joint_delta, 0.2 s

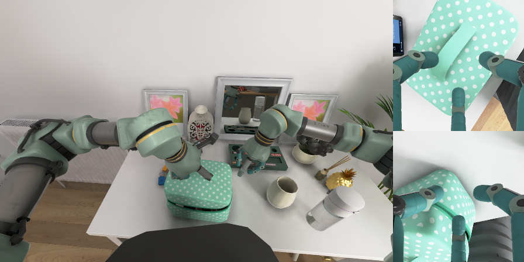R joints 78 54 -84 110 -115 93 8, 447 -225 884, -6 26 -96, -95 -31 -3, 41, tips 0 -28 147, 25 14 147, -24 14 146. L joints 82 18 -73 132 -145 113 -62, 385 -34 995, 27 -33 -90, -70 -71 6, 54, tips 0 35 147, 30 -17 147, -30 -17 147. Torso joints 348. Base. Camera 110 -10 1391, 75 -7 -66, -9 -100 0

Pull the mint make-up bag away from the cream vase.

R533522516582450536650499t500500500i500500500m500500500 L500500500500500500500501t500500500i500500500m500500500 B500500500
